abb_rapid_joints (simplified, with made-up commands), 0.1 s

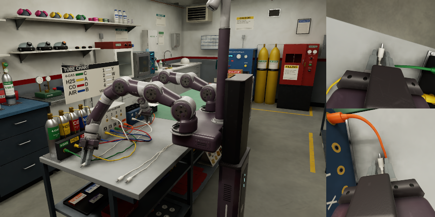R joints 2 66 8 63 -36 46 111, 589 -299 22, 4 -43 -90, -100 -7 -1, 23. L joints 13 62 7 73 -40 41 114, 532 396 18, -4 43 -90, 100 9 -1, 23. Torso joints 755. Base. Camera -385 1137 623, 49 -83 -28, -86 -50 -2
T_ROB_R: MoveAbsJ [1.7,65.5,7.8,63.0,-36.0,46.3,110.6], v10, fine, tool0;
T_ROB_R: g_MoveTo 23.5;
T_ROB_L: MoveAbsJ [13.1,62.4,7.2,73.1,-40.2,41.2,113.5], v10, fine, tool0;
T_ROB_L: g_MoveTo 23.5;
Set_torso [755.1];
Set_base [0.0,0.0,0.0];

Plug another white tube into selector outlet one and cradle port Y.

T_ROB_R: MoveAbsJ [1.7,66.2,7.8,62.5,-35.4,46.3,110.6], v40, fine, tool0;
T_ROB_R: g_MoveTo 0.5;
T_ROB_L: MoveAbsJ [13.1,63.1,6.7,72.3,-39.3,42.0,112.3], v40, fine, tool0;
T_ROB_L: g_MoveTo 0.4;
Set_base [0.1,0.0,0.0];
